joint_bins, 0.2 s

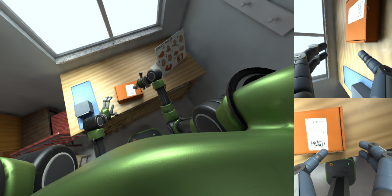R joints -8 0 118 38 -93 100, 502 -96 941, 32 2 -95, 3 -100 -1, 69, tips 0 -44 144, 12 43 145, -12 43 145. L joints 1 -32 137 12 -80 -19, 424 159 969, 87 -32 -38, -37 8 -92, 70, tips 0 44 145, 12 -43 147, -12 -43 146. Torso joints 662. Base. Camera 89 -18 1645, 39 -12 -91, -29 -96 0

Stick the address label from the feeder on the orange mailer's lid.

136 125 135 132 123 122 141 128 128 128 128 128 128 128 128 128 128 128 128 128 128 128 143 128 128 128 128 128 128 128 128 128 128 128 128 128
